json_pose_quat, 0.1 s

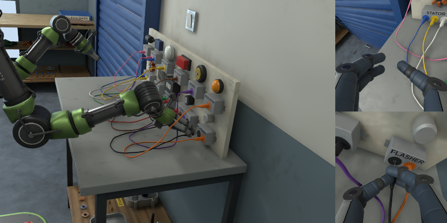R 710 -228 53, 82 -7 -57, 20 -89 40, 0, tips 0 -3 141, 12 0 144, -12 13 147. L 483 366 165, 53 63 -57, 50 -77 -39, 19, tips 0 19 145, 12 -18 147, -12 -18 146. Base. Camera 229 -1190 580, 35 85 -39, 93 -34 9
{"right": {"position": [0.710, -0.228, 0.053], "rotation": [0.137, 0.865, 0.187, 0.445], "gripper": 0.000, "thumb": [0.000, -0.003, 0.141], "index": [0.012, 0.000, 0.144], "middle": [-0.012, 0.013, 0.147]}, "left": {"position": [0.483, 0.366, 0.165], "rotation": [0.295, -0.870, -0.166, -0.358], "gripper": 0.019, "thumb": [0.000, 0.019, 0.145], "index": [0.012, -0.018, 0.147], "middle": [-0.012, -0.018, 0.146]}, "base": [0.000, 0.000, 0.000]}

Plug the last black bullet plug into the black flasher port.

{"right": {"position": [0.711, -0.228, 0.053], "thumb": [0.000, 0.007, 0.136], "index": [0.012, -0.007, 0.141], "middle": [-0.012, -0.003, 0.140]}, "left": {"position": [0.478, 0.378, 0.158], "rotation": [0.297, -0.869, -0.167, -0.358], "gripper": 0.020, "index": [0.012, -0.018, 0.146], "middle": [-0.012, -0.017, 0.146]}}
